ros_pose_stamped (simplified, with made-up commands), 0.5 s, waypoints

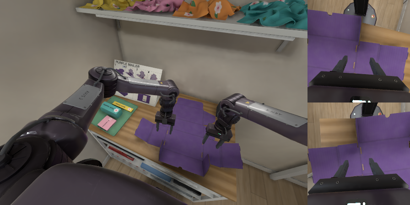R 498 -142 96, -27 2 -96, -8 100 4, 63. L 463 125 96, -26 -9 -96, -17 98 -4, 69. Base. Camera 127 34 725, 61 29 -74, 43 -90 0
right_pose: {position: {x: 0.4983, y: -0.1422, z: 0.0963}, orientation: {x: 0.042, y: -0.990, z: -0.017, w: 0.137}}
right_gripper: {position: 0.0632}
left_pose: {position: {x: 0.4631, y: 0.1246, z: 0.0958}, orientation: {x: 0.082, y: -0.987, z: 0.033, w: 0.136}}
left_gripper: {position: 0.0687}
base: {forward: 0.0000, left: 0.0000, turn_left: 0.000}

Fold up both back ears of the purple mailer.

right_pose: {position: {x: 0.5957, y: -0.1519, z: 0.0660}, orientation: {x: 0.062, y: -0.998, z: -0.023, w: 0.020}}
right_gripper: {position: 0.0900}
left_pose: {position: {x: 0.5542, y: 0.1589, z: 0.0646}, orientation: {x: 0.066, y: -0.997, z: 0.025, w: 0.018}}
left_gripper: {position: 0.0892}
base: {forward: 0.0001, left: 0.0000, turn_left: 0.000}
